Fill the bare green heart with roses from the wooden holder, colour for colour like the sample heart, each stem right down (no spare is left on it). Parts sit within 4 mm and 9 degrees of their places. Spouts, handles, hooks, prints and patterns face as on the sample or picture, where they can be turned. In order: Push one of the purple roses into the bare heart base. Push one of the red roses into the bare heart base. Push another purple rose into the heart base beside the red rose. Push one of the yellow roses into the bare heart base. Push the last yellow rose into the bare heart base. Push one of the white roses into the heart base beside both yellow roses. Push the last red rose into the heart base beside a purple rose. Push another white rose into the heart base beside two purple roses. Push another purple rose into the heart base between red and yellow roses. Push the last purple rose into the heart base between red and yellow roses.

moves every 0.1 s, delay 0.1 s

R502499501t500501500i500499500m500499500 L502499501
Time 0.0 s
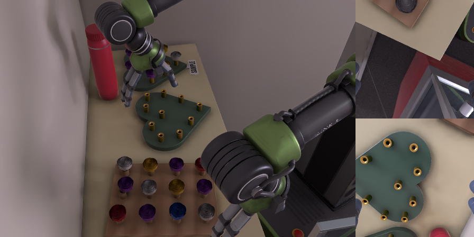C545 R482643422500600500413500451126t500425646i512574647m488574647e538557453 L536643325500600500587500549126t500575645i512426647m488426647e592557357

R502500499498494501500t500509500i500491500m500491500 L497498499498504503500
R501503496495484503500t500512500i500488500m500488500 L490498494496511507500
R503505494493473505500t500511500i500489500m500489500 L484497492494518512500
R505505493492464506500t500510499i500490499m500490499 L481496491492524514500
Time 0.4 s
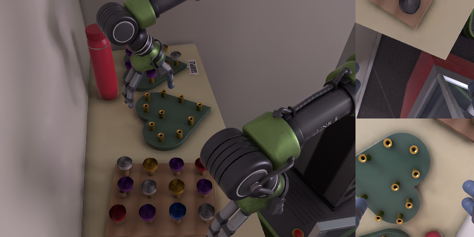C545 R482644421498600497419497442112t500435646i512564647m488564647e539558453 L534643324495600497590506542126t500575645i512426647m488426647e593558357

R509503492493458505500t500511500i500489500m500489500 L482495494491528515500
R513501491494454504500t500511500i500489500m500489500 L485495499490532514500
R519498489495450503500t500512500i500488500m500488500 L495497508490536513500
R524495488496446502500t500511500i500489500m500489500 L506500519490538511500
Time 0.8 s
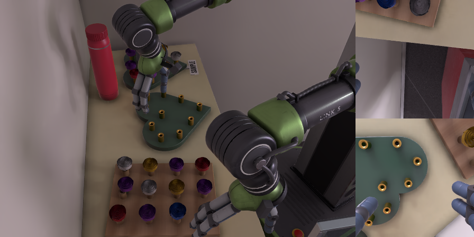C545 R486645417498599486465486407084t500449646i512550647m488550647e551567456 L527642322474596492596526502126t500575645i512426647m488426647e601567365

R529491485498444502500t500511500i500489500m500489500 L522504532490541509500
R533489483499442501500t500511500i500488500m500488500 L538507545491542507500
R537488480500442501500t500503500i500497500m500497500 L556509555492544504500
R540487477500441500500t500515497i500489498m500489498 L570509563492545502500
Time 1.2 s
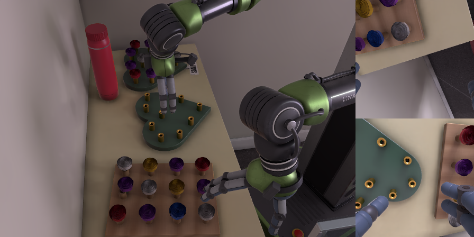C545 R495643412506599485524484404061t500460646i512538647m488538647e561573458 L535644334463593497585532458126t500575645i512426647m488426647e616577374

R542488476500441501500t500502500i500499500m500499500 L578506565492546501500
R541489475500441501500t500514497i500489498m500489498 L581503565492547502500
R540491476500443502500t500498501i500500501m500500501 L578499560492547502500
R537492478499445503500 L570497554491546503500
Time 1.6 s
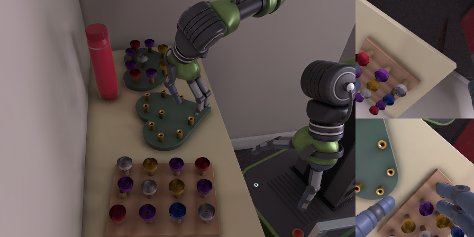C545 R511638402514599494586485451043t500471644i512530646m488530646e575579462 L564646359464593510542526413126t500575645i512426647m488426647e660584392

R534495480499448504500i500503501m500503501 L559496546490545505500
R530496483499451505500 L547496541489544506500
R526497485498456506500 L537496536489541508500
R522497487498460507500 L528497532490538509500
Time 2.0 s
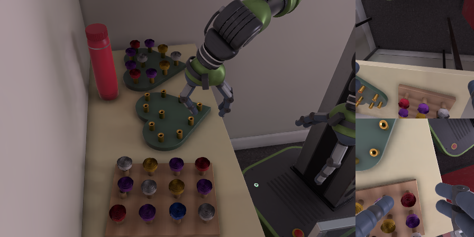C545 R521637396511599500599489502050t500466645i512533647m488533647e582581466 L581644373466593516496516401126t500575645i512426647m488426647e682578395

R518497488498465507500 L523497529491535509500
R516497490498469508500 L518497526492531509500
R511497493498478506500 L513498519494522507500
R506498497498488504500 L507499511497512504500
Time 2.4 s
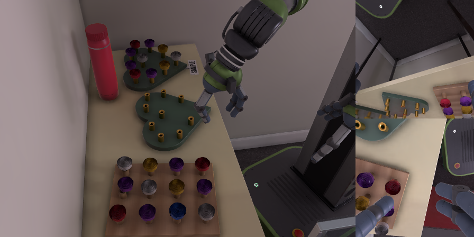C545 R527636392502600501590498543051t500466646i512533647m488533647e587583471 L588644383464591520455502411126t500575645i512426647m488426647e698571392

L503499505
hold
hold
hold
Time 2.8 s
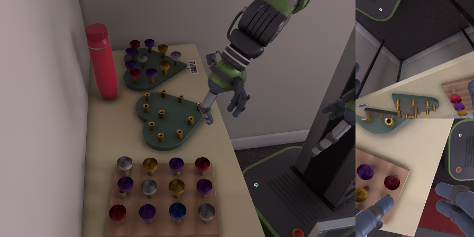C545 R528636391499600500587501549051t500466646i512533647m488533647e589583474 L590643384464591521449500414126t500575645i512426647m488426647e702569391

hold
R501499501
L501500502
R501499501
R501499501
L501499501
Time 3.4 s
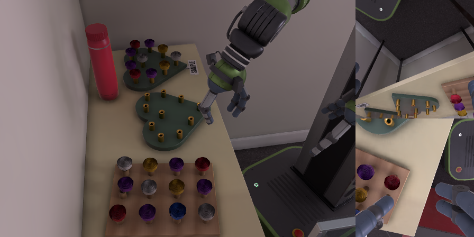C545 R528636391500600500587501549051t500466646i512533647m488533647e589583474 L590643385464591521449500414126t500575645i512426647m488426647e702569390

hold
hold
B501500500
B509500500
B522500500
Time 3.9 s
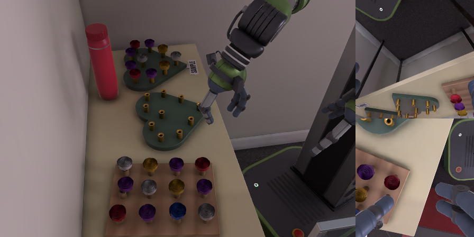C545 R528635391499600500587501549051t500466646i512533647m488533647e589583474 L590643385463591521449500414126t500575645i512426647m488426647e702569390

R498501500 B536500500
B545500500
B548500500
B545500501
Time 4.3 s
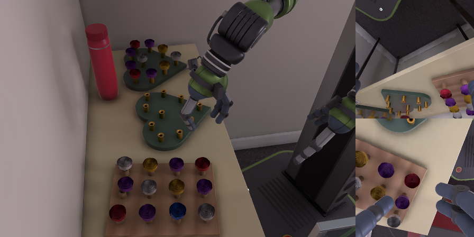C545 R514635384499600500587501549051t500466646i512533647m488533647e577583467 L576643377463591521449500414126t500575645i512426647m488426647e690569384

B537500501
B525500500
hold
hold
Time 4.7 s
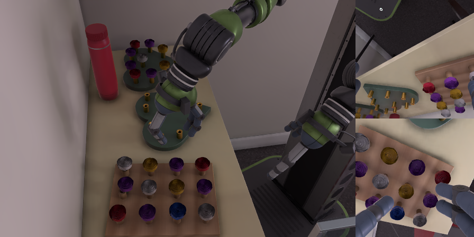C545 R500636376500600500587500549051t500466646i512533647m488533647e562583459 L562644369464591522449500414126t500575645i512426647m488426647e676568375

R504498503500500500500
hold
L496501499
R495502498
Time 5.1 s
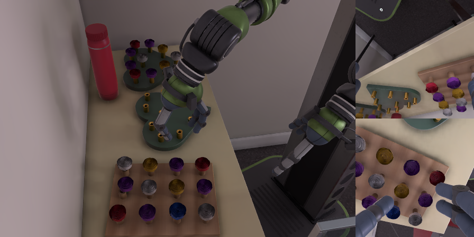C545 R503635377500600500587500549051t500466646i512533647m488533647e563583459 L565643371463591521449500414126t500575645i512426647m488426647e676568376

hold
hold
hold
hold
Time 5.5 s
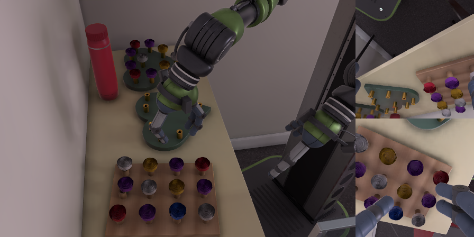C545 R501636376500600500587500549051t500466646i512533647m488533647e562583459 L563643369464591522449500414126t500575645i512426647m488426647e675569376

hold
hold
hold
hold
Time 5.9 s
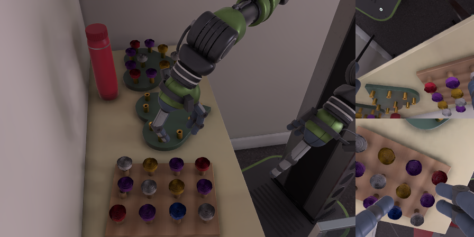C545 R502636377500600500587500549051t500466646i512533647m488533647e562583459 L564643370463591521449500414126t500575645i512426647m488426647e675569376

hold
R501498501e500506500 L501499501e502505500
Re500510500 Le503508500
Re500515499 Le504512500
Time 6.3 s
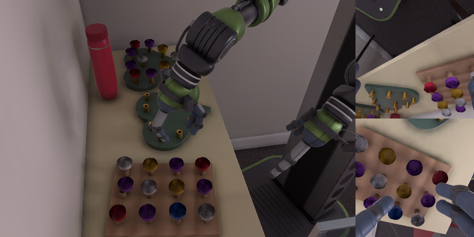C545 R501636377500600500587500549051t500466646i512533647m488533647e562584459 L563643370463591521449500414126t500575645i512426647m488426647e676569376

Re499516499 L501498501e504514500
Re499519498 Le504516500
Re498521498 Le504519500
Re498523497 Le504521500
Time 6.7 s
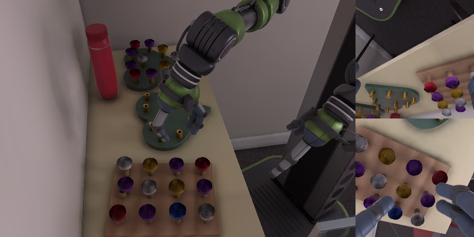C545 R502635377500600500587500549051t500466646i512533647m488533647e562589458 L564643370464591521449500414126t500575645i512426647m488426647e677573376

Re498524496 Le504522500
Re497524496 Le503523500
Re497524495 Le503523500
Re497524495 Le502524500
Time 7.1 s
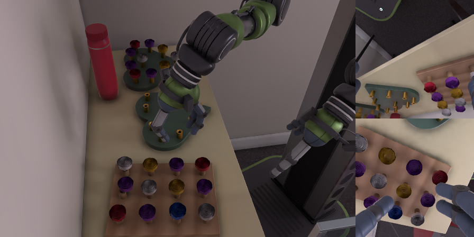C545 R502635377500600500587500549051t500466646i512533647m488533647e561597457 L563643370463591521449500414126t500575645i512426647m488426647e678581376

Re496524494 Le502524500
Re496524493 Le501525500
Re495524493 L500500501e500526500
Re496522493 Le500524500
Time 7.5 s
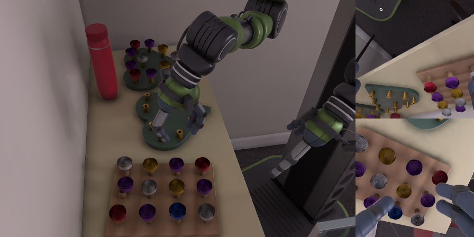C545 R502635377500600500587500549051t500466646i512533647m488533647e560606455 L564643370463591521449500414126t500575645i512426647m488426647e679589376

R501500501e496519494 Le499521500
Re497516494 Le499518500
Re497513495 Le499514500
R500500501 L501501501
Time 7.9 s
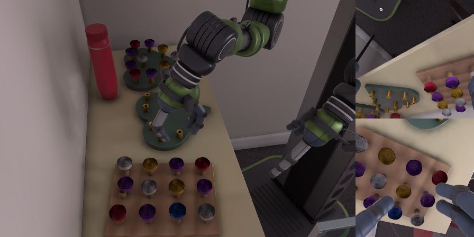C545 R502635377500600500587500549051t500466646i512533647m488533647e559613453 L563643370463591521449500414126t500575645i512426647m488426647e679597376

Re499506498 Le499507500
hold
L500500501
hold
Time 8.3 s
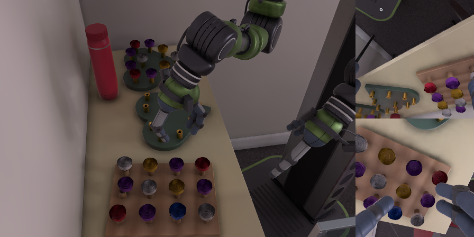C545 R502636377500600500587500549051t500466646i512533647m488533647e558615452 L564643370464591521449500414126t500575645i512426647m488426647e679600376

hold
hold
R497504494500499500500
R493509487
R487515476500497500500
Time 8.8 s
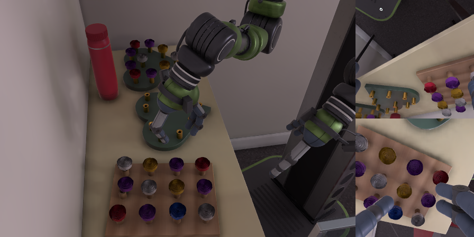C545 R501636376500600500587500549051t500466646i512533647m488533647e558615452 L563643370463591521449500414126t500575645i512426647m488426647e679600376

R482520468500495500500
R477525461500493500500
R475527458499492500500
R475530457499492501500
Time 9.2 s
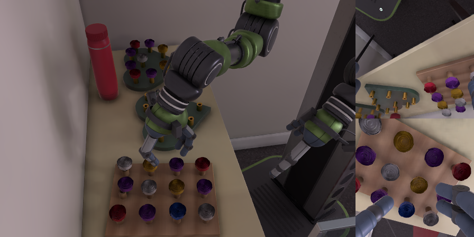C545 R493645362501600501583499556051t500466646i512533647m488533647e552612442 L563643370464591521449500414126t500575645i512426647m488426647e679600376

R476531458499493501500
R478534462499494501500
R482534468499495500500
R488531479
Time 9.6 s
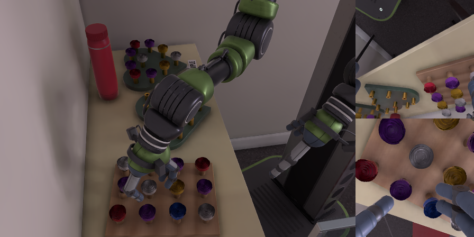C545 R486655349500600501579499561051t500466646i512533647m488533647e546608434 L563643370464591521449500414126t500575645i512426647m488426647e679600376

R493525489
R497515496
R500507500
hold
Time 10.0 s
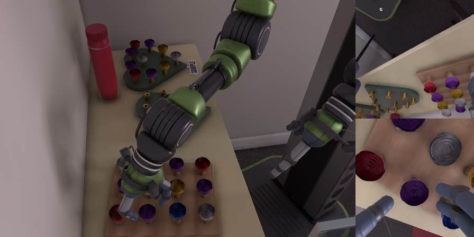C545 R483663345501600501578499563051t500466646i512533647m488533647e543604429 L563643370464591521449500414126t500575645i512426647m488426647e679600376

hold
hold
R500507500t500504500i500496500m500496500
R500514500t500512500i500488500m500488500
R500517501t500512500i500488500m500488500
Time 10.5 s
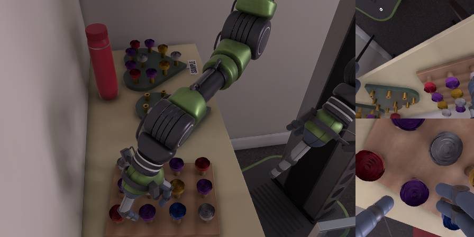C545 R484665345500600500578500563047t500467646i512532647m488532647e543604429 L563643370464591521449500414126t500575645i512426647m488426647e679600376

R500514501t500502500i500498500m500498500
R500508501t500504499i500496499m500496499
Rt500505498
Rt500507499i500494499m500494499
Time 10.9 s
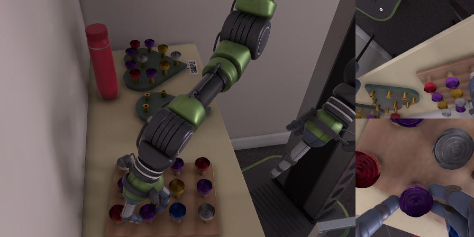C545 R483669345500600500578500563033t500474646i512525647m488525647e543604428 L563643370464591521449500414126t500575645i512426647m488426647e679600376

R500498501t500505499
R500490501t500504499i500496499m500496499
R500479502t500503499i500497499m500498499
R500467507
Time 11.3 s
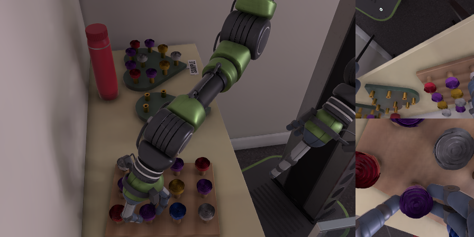C545 R483669345500600500578500563029t500477645i512523647m488522646e543604428 L563643370464591521449500414126t500575645i512426647m488426647e679600376

R500461516500501500500
R500464534500504500500
R500472551500507500500m500497499
R499482563500509500500t500504499i500497499
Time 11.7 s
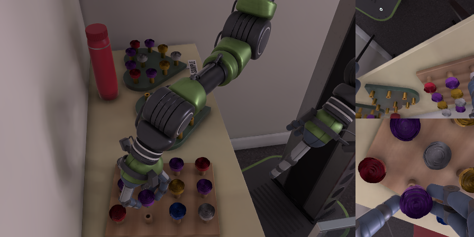C545 R483657349500600500579500562029t500477645i512523646m488522646e544606432 L563643370464591522449500414126t500575645i512426647m488426647e679600376

R499490568500511500500i500496499
R499496570501513500500m500497500
R499499570501514500500
R499499569501514500500
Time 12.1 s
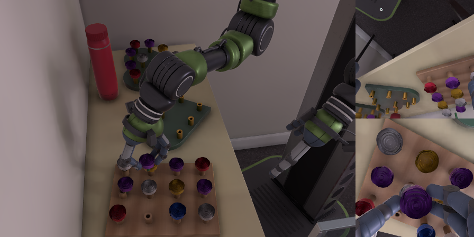C545 R482652372500600499586501551028t500477645i512522646m488522646e551613447 L563643370464591521449500414126t500575645i512426647m488426647e679600376

R499500568501514500500t500504499
R499500569501513500500
R499502568500512500500
R499507566500510500500
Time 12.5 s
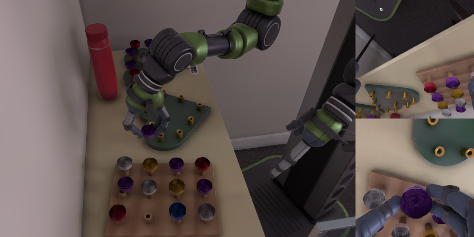C545 R482652396500600500593500536027t500478645i512522646m488522646e559617460 L563643370464591521449500414126t500575645i512426647m488426647e679600376

R500513560501509500500
R500518544501506500500
R500519528
R500515513
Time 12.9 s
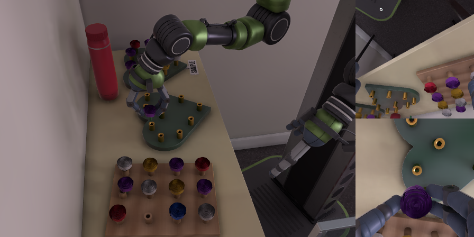C545 R481656417500600500597500525027t500478645i512522646m488522646e568618469 L563643370464591521449500414126t500575645i512426647m488426647e679600376

hold
hold
hold
hold
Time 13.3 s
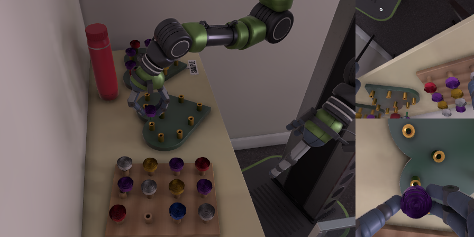C545 R481660420500600500597500525027t500478645i512522646m488522646e570618471 L563643370464591521449500414126t500575645i512426647m488426647e679600376

hold
hold
R500499500t500504499m500496499
hold
hold
R500500500t500502500i500498500m500498500
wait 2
R501504500t500503499i500497499m500497499
R502508501
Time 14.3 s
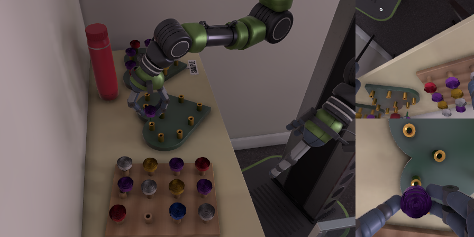C545 R481660420500600500597500525027t500478645i512522646m488522647e569618470 L563643370464591521449500414126t500575645i512426647m488426647e679600376

R502514501
R501518501
R500520501
R500520501
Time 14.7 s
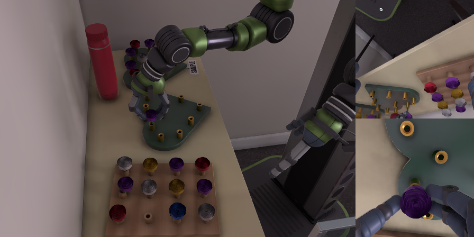C545 R481665420500600500597500525027t500478645i512521646m488521646e570618471 L563643370464591521449500414126t500575645i512426647m488426647e679600376

R500514501
R501507500
hold
hold
